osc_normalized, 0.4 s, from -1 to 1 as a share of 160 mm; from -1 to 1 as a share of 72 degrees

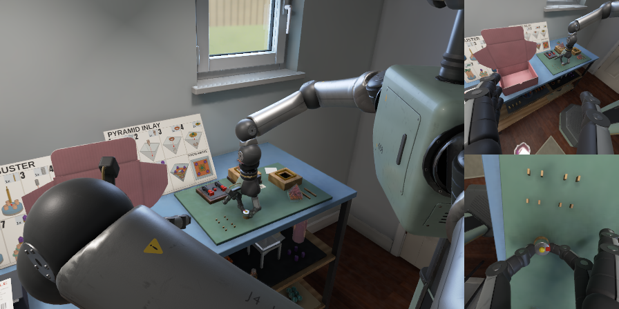R 441 -345 35, 0 0 -100, 78 -63 0, 18, tips 0 -18 144, 23 94 137, 0 18 146, -23 94 137. L 580 236 418, 13 -86 -49, -99 -15 0, 126, tips 0 76 145, 23 -74 147, 0 -74 147, -23 -74 147. Base. Camera 378 642 750, 11 -89 -44, -99 -13 2

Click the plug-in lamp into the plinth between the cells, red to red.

[0.000, 0.001, 0.017, 0.000, 0.000, 0.000, 0.95, 0.000, 0.007, -0.007, 0.000, -0.053, 0.029, 0.000, -0.008, -0.007, 0.000, -0.053, 0.029, 0.000, 0.000, 0.000, 0.000, 0.000, 0.000, -1.00, 0.000, 0.000, 0.000, 0.000, 0.000, 0.000, 0.000, 0.000, 0.000, 0.000, 0.000, 0.000, 0.000, 0.000, 0.000]
